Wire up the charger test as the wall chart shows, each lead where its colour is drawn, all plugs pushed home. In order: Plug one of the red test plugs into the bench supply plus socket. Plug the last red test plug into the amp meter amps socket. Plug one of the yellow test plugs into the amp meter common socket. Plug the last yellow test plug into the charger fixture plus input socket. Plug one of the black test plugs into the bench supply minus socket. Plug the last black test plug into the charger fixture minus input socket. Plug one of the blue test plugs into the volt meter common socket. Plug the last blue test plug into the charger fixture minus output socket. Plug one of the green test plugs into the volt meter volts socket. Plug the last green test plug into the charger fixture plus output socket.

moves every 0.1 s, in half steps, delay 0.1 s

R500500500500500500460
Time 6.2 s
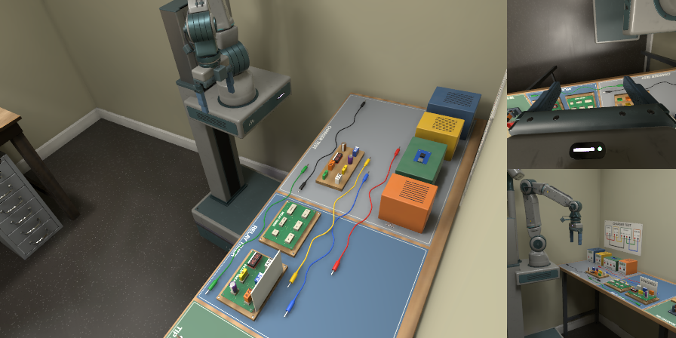C543 R453655490500600500561500579110e449565572

R511504501500498500460
R530512503500494500469
R556524504498488499500
R577534505499482497500
R599542507497474496500
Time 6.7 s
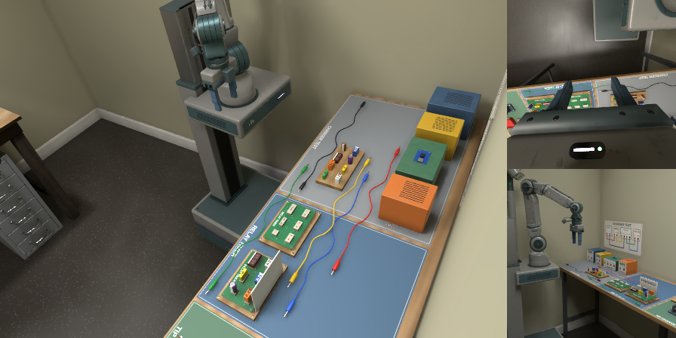C543 R463659490500600499555500583067e450565570

R616550508498468495500
R625554511496464494500
R629556512499460493500
R630554511499456493500
R630554511498454490500
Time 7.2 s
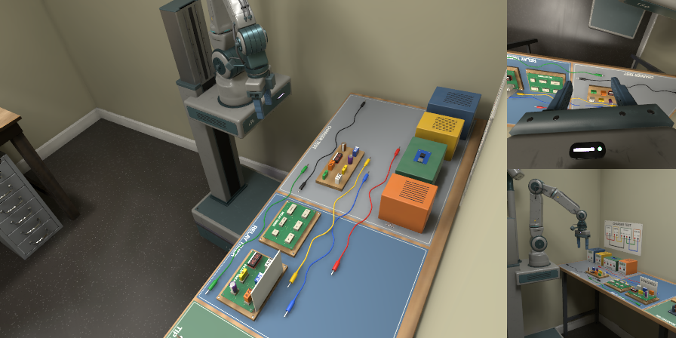C543 R494673492505600499526500597067e461565560

R630554511498452490500
R629554512500452491500
R630554511500452491500
R630554511501450489500
R629554512501450489500
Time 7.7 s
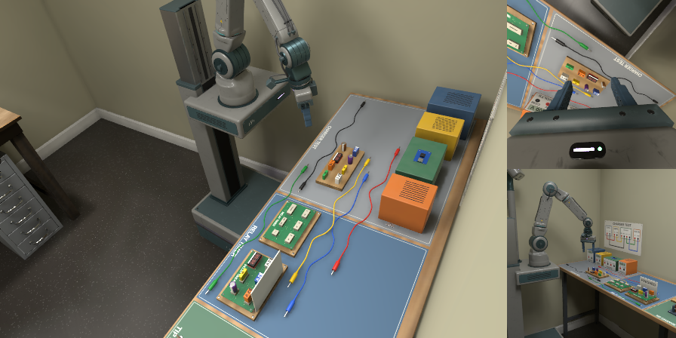C543 R526687495512599502484500599067e480569547

R629554512502450490500
R631554513502450492500
R630554511503452493500
R629556512504454491500
R627556512504454491500
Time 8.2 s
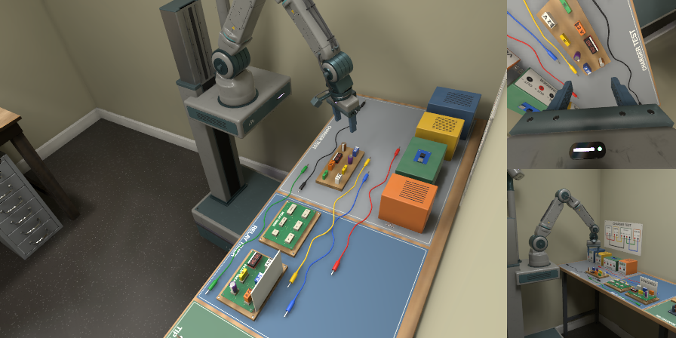C543 R558701498515598511445499584067e501581534

R625558511503456493500
R625562511503460493500
R617568511504466495500
R602574509504470495500
R575572505502476496500
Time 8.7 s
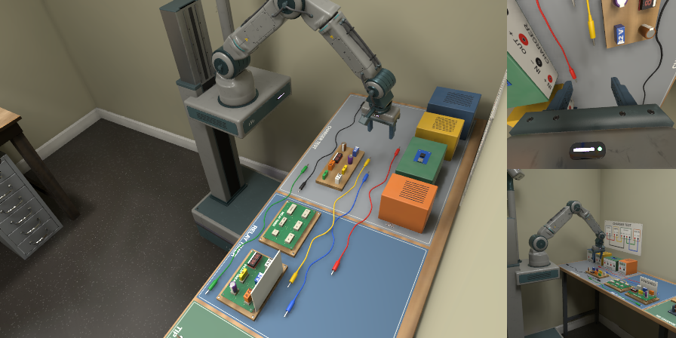C543 R588717501514597520421499561067e521602523

R544566501502484496500
R516552499501490498500
R504542497
R501528498
hold
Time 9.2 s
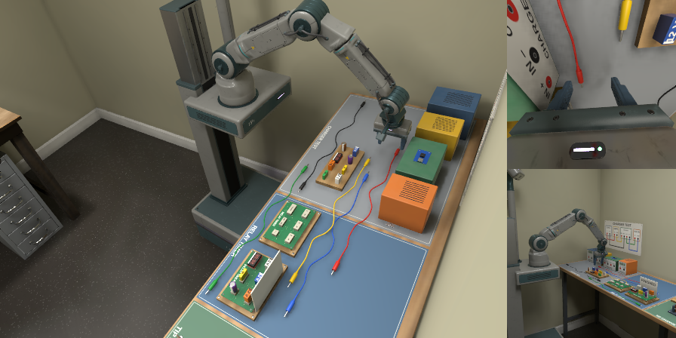C543 R593730502513597522416499554067e527614519

hold
hold
hold
R500506500
R500512500
R501520498
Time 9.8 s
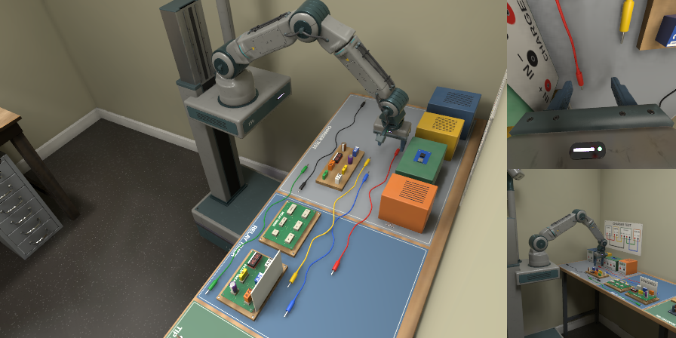C543 R593731502514597522416499554067e528615519

R501524498498502499500e508512502
R499524497e508512502
R500520500e507512499
R500514500e504510497
R500508500e503506499
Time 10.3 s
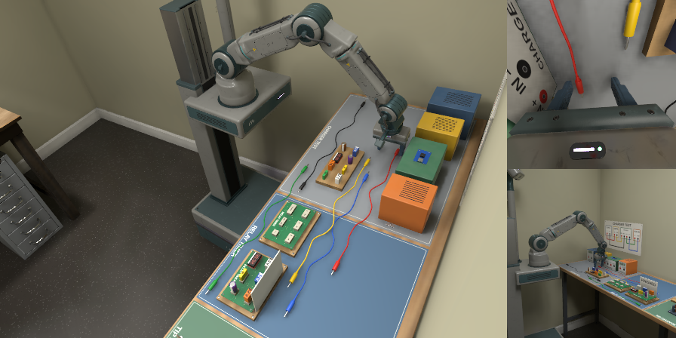C543 R593736501514597521417500555067e529618518

R500504500e501502498
Re501502498
hold
hold
R500504500501500498460
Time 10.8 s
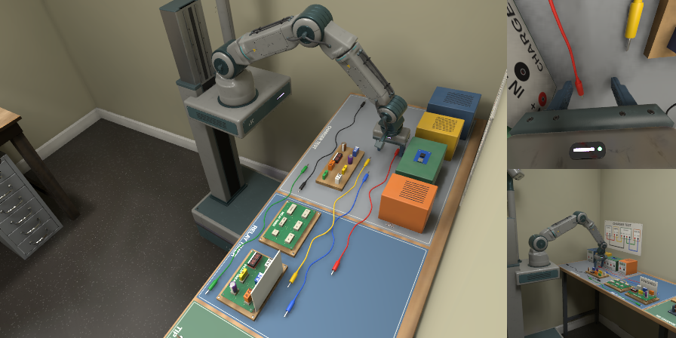C543 R593736501514597521417500555067e529618518

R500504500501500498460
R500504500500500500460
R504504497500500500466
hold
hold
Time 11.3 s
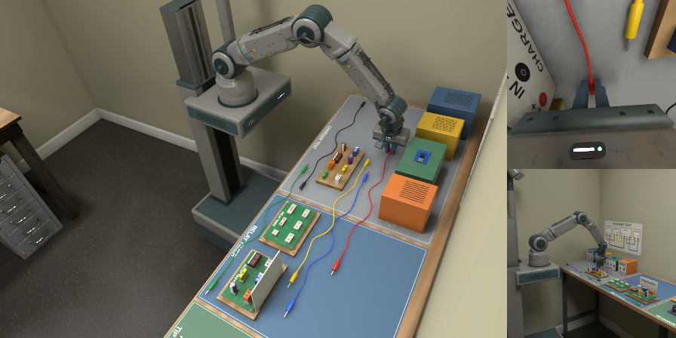C543 R593736501515597522417500555011e529618518

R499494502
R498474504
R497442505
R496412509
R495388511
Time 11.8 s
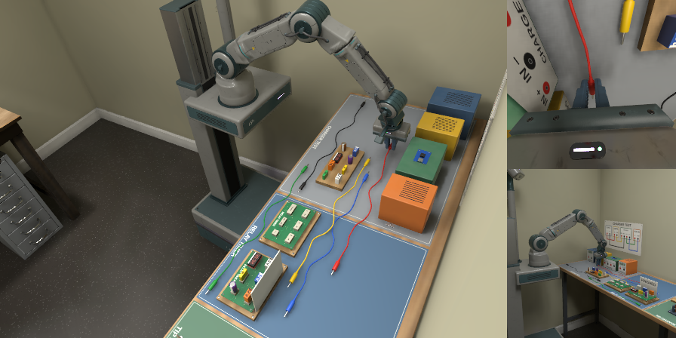C543 R593727502515597522417500555011e526611520

R494370513e463422540
R495358515
R500356520
R508358526499506502500
R522362533500518500500
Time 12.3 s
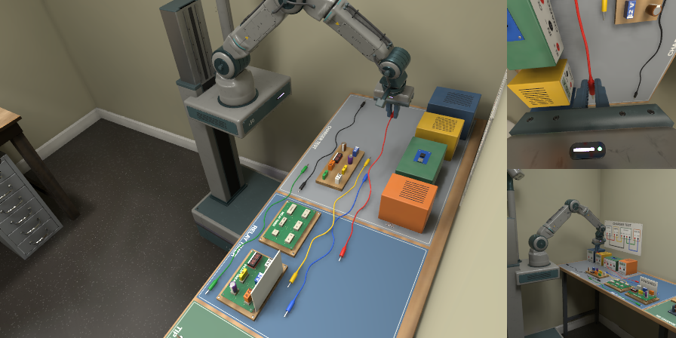C543 R593692506515597521417500556011e516592531

R540372546500528500500
R559388557502534501500
R577410567502538501500
R591432574502540501500
R596446583500542500500
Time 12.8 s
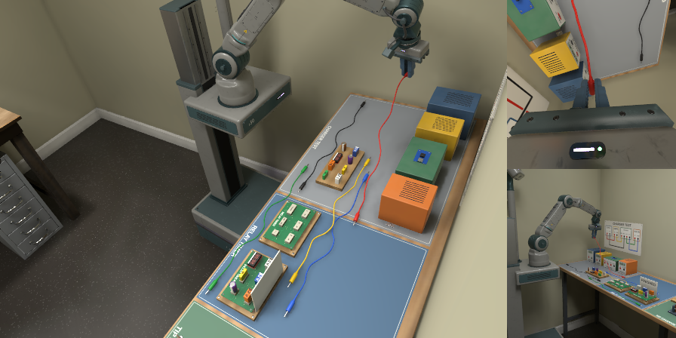C543 R609666521520597516437500578011e517588543

R594450591500544500500
R581446600501546498500
R567442607501548498500e534518574
R549446603500546500500
R532460597500540500500
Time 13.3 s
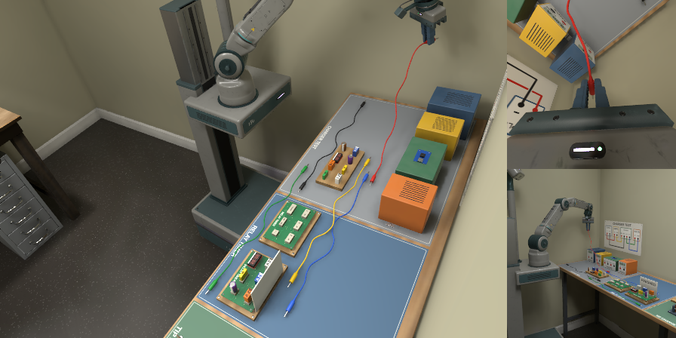C543 R629651548525597506476500597011e527594559

R520492576500534500500
R513530557500530500500
R510574536500534500500
R507612519500540500500
R502636501500544500500
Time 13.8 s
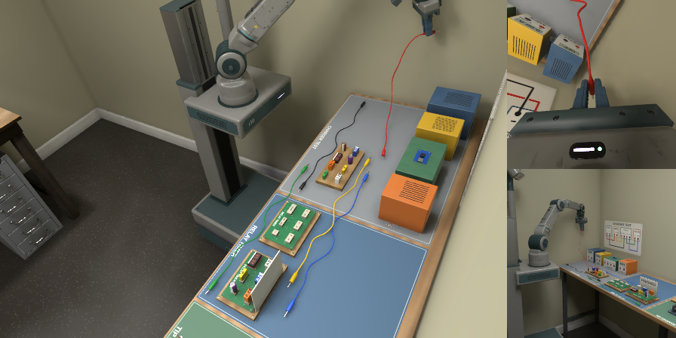C543 R632663559526597499503500600011e529596570

R499646488500546500500
R498646481500546500500
R498644481501542498500
R498644481501540498500
R497644479500536500500
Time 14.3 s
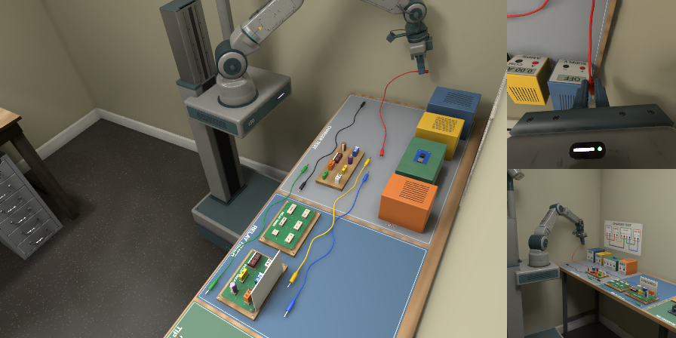C543 R631699555524597490540500592011e538607575

R496632480500530500500
R499612484500522500500e533564515
R498584490500512500500
R500558496
R500534496
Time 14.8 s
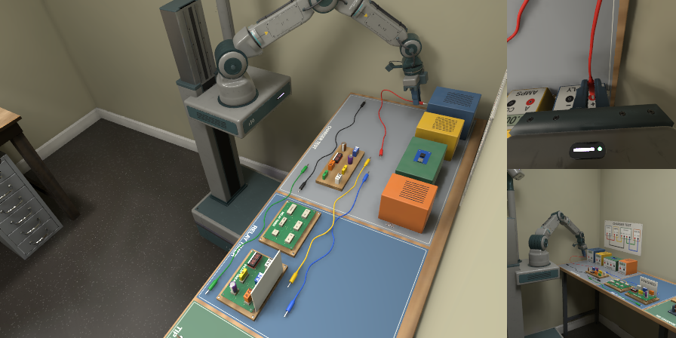C543 R631726552521597486555500584011e545621577

R499514497
hold
hold
hold
hold
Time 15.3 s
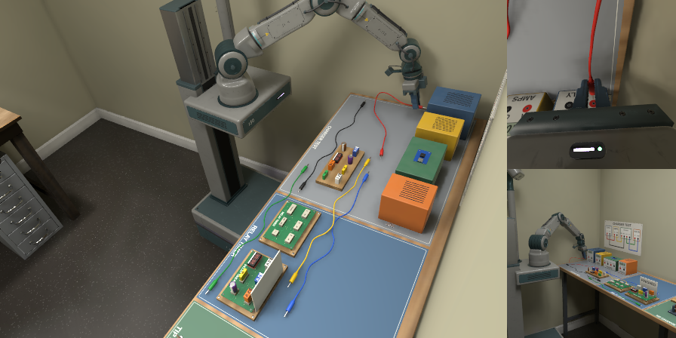C543 R631727551522597486555500584011e546622577

hold
hold
hold
hold
hold
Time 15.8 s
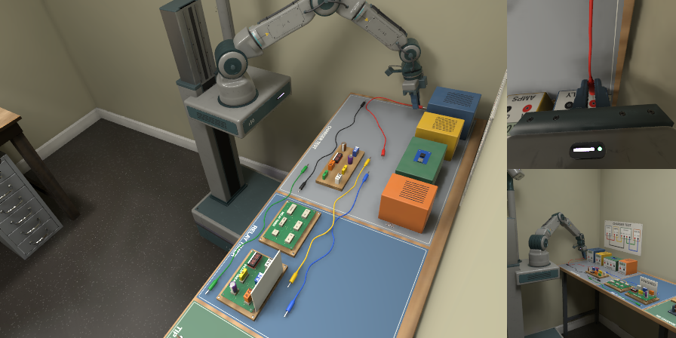C543 R631727551522597486554500584011e546622577

hold
hold
R502498496
R504494495
R508496493
